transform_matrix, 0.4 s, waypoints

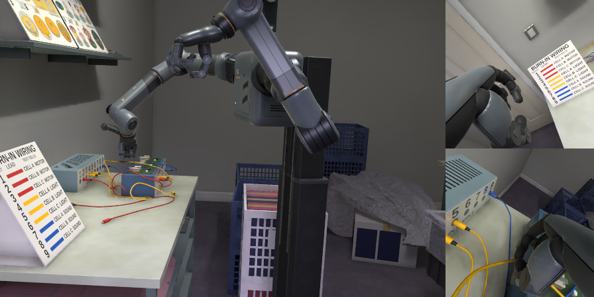R 523 -417 922, 13 -4 -99, -28 -96 1, 0, tips 17 36 108, 24 50 109, 6 44 68, -13 42 61. L 392 440 1297, 20 -2 -98, -97 11 -20, 10, tips 18 -28 107, 26 -65 109, 6 -44 75, -13 -40 67. Base. Camera 550 1567 1307, -22 -96 -16, -98 22 4
right matrix: 0.950 -0.285 0.129 0.523 -0.281 -0.959 -0.045 -0.417 0.136 0.006 -0.991 0.922; gripper: 0.000; thumb: 0.017 0.036 0.108; index: 0.024 0.050 0.109; middle: 0.006 0.044 0.068; ring: -0.013 0.042 0.061
left matrix: -0.114 -0.974 0.198 0.392 -0.994 0.111 -0.023 0.440 0.001 -0.200 -0.980 1.297; gripper: 0.010; thumb: 0.018 -0.028 0.107; index: 0.026 -0.065 0.109; middle: 0.006 -0.044 0.075; ring: -0.013 -0.040 0.067
base: 0.000 0.000 0.000

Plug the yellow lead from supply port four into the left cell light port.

right matrix: 0.954 -0.277 0.114 0.528 -0.273 -0.961 -0.042 -0.418 0.121 0.009 -0.993 0.916; thumb: 0.018 0.040 0.106; index: 0.024 0.047 0.107; middle: 0.006 0.044 0.067; ring: -0.013 0.042 0.059
left matrix: -0.114 -0.974 0.198 0.393 -0.994 0.111 -0.024 0.440 0.001 -0.199 -0.980 1.297; thumb: 0.017 -0.028 0.107; index: 0.025 -0.065 0.108; middle: 0.006 -0.044 0.074; ring: -0.013 -0.040 0.066
